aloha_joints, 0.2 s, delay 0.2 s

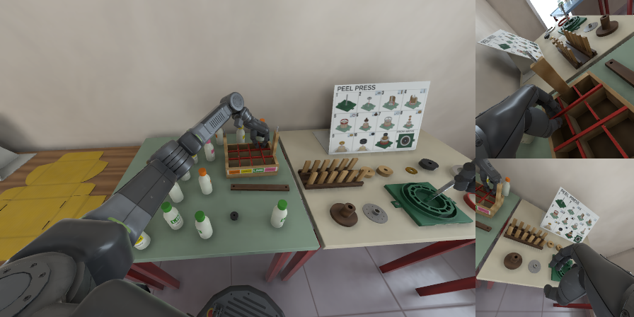R joints 146 77 -111 127 92 -81 45, 383 -299 271, 0 0 -100, 100 9 0, 36, tips 15 21 124, 24 72 125, 6 73 125, -10 40 66, -21 39 59. L joints 74 20 -46 47 82 -78 -51, 646 141 66, -1 -6 -100, -39 92 -5, 0, tips 15 -39 124, 24 -54 125, 7 -54 125, -10 -42 57, -22 -41 52. Torso joints 269. Base. Camera 101 29 513, 67 27 -69, 35 -94 -2
[1.290, 0.344, -0.799, 0.819, 1.438, -1.353, -0.891, 0.00, 0.015, -0.039, 0.124, 0.024, -0.054, 0.125, 0.007, -0.054, 0.125, -0.010, -0.042, 0.057, -0.022, -0.041, 0.052, 2.547, 1.341, -1.930, 2.212, 1.600, -1.413, 0.779, 0.38, 0.015, 0.021, 0.124, 0.024, 0.072, 0.125, 0.006, 0.073, 0.125, -0.010, 0.040, 0.066, -0.021, 0.039, 0.059, 0.269, 0.000, 0.000, 0.000]

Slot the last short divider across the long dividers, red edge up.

[1.280, 0.339, -0.798, 0.806, 1.435, -1.342, -0.905, 0.03, 0.015, -0.038, 0.124, 0.024, -0.057, 0.125, 0.007, -0.055, 0.125, -0.010, -0.043, 0.057, -0.022, -0.041, 0.052, 2.547, 1.341, -1.931, 2.211, 1.600, -1.413, 0.779, 0.38, 0.015, 0.021, 0.124, 0.024, 0.071, 0.125, 0.006, 0.073, 0.125, -0.010, 0.041, 0.066, -0.021, 0.039, 0.059, 0.269, 0.000, 0.000, 0.000]
